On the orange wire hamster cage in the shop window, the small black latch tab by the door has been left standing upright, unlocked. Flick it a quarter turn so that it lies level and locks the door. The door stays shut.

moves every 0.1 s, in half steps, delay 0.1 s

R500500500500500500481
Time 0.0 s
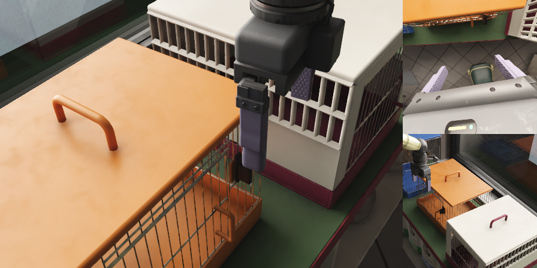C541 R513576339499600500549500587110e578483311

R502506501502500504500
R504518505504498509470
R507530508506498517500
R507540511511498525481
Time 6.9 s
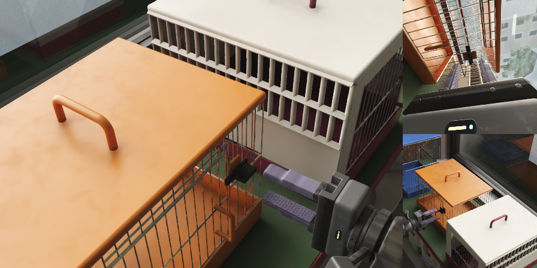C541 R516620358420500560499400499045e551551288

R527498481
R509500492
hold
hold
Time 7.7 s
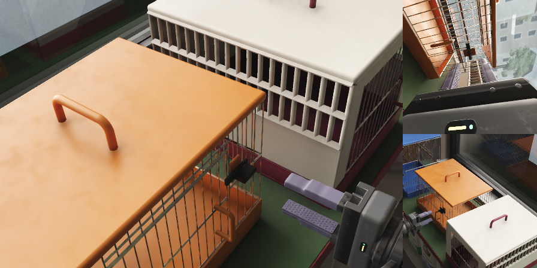C541 R520619355420500560499400498045e551551287

hold
hold
hold
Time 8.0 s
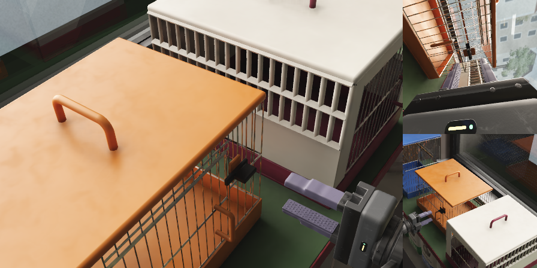C541 R520619355420500560499400498045e551551287

hold
hold
R500500500
done
